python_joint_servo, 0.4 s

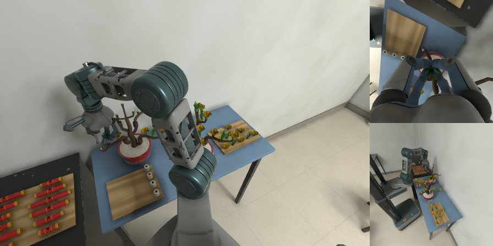R joints 43 -60 12 98 3 66 54, 558 -10 251, 8 0 -100, 76 -65 6, 8, tips 0 -14 157, 13 0 158, 0 13 157, -15 0 156. Torso joints 594. Base. Head -45 44. Camera -2 105 790, 51 -51 -69, -71 -71 0
arm.servo_j([0.756, -1.045, 0.204, 1.712, 0.046, 1.145, 0.951])
arm.gripper.move(0.008)
arm.move_thumb(0.000, -0.014, 0.157)
arm.move_index(0.013, 0.000, 0.158)
arm.move_middle(0.000, 0.013, 0.157)
arm.move_ring(-0.015, 0.000, 0.156)
torso.move(0.594)
base.move(0.000, 0.000, 0.000)
head.move(-0.787, 0.767)

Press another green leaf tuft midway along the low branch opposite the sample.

arm.servo_j([0.761, -1.050, 0.224, 1.745, 0.040, 1.091, 0.956])
arm.gripper.move(0.000)
arm.move_thumb(0.000, -0.008, 0.154)
arm.move_index(0.005, -0.001, 0.153)
arm.move_middle(0.000, 0.005, 0.153)
arm.move_ring(-0.008, -0.001, 0.153)
